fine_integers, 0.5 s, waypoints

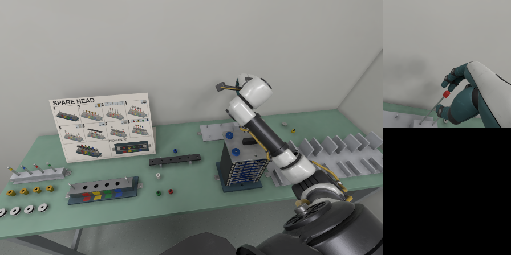R 507 -497 300, 38 -23 -90, 70 -57 44, 34, tips 15 22 124, 24 71 126, 6 72 125, -10 40 66, -21 39 59. Base. Head -28 45. Camera 66 -44 713, 62 -33 -71, -47 -88 0
50734,-49673,29971,24617,11923,3492,3449,1514,2194,12448,2381,7133,12558,602,7153,12501,-976,3990,6607,-2136,3881,5940,0,0,0,-4874,7863

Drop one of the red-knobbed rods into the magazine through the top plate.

54138,-63786,28218,29132,10869,390,3435,1513,2178,12443,2382,7198,12543,631,7225,12500,-978,3996,6594,-2110,3894,5855,7,0,0,-4867,7866
